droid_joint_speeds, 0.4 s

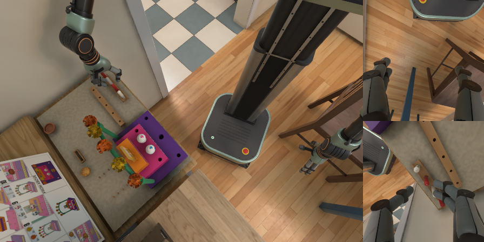R joints -34 62 82 68 -52 46, 247 -587 902, 0 1 -100, 57 -82 -1, 39, tips 0 -29 145, 12 27 147, -12 27 146. L joints -7 6 28 -2 -24 2, 144 333 625, -3 12 -99, -100 1 4, 126, tips 0 75 145, 12 -74 147, -12 -74 147. Torso joints 930. Base. Camera 471 -112 1592, -25 -18 -95, -41 91 -7

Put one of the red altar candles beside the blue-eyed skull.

[0.06, -0.05, -0.09, 0.00, -0.02, -0.15, 0.69, 0.000, 0.000, 0.000, 0.000, 0.000, 0.000, 0.000, 0.000, 0.000, 0.00, 0.00, 0.00, 0.00, 0.00, 0.00, 0.00, 0.000, 0.000, 0.000, 0.000, 0.000, 0.000, 0.000, 0.000, 0.000, 0.000, 0.000, 0.000, 0.000]
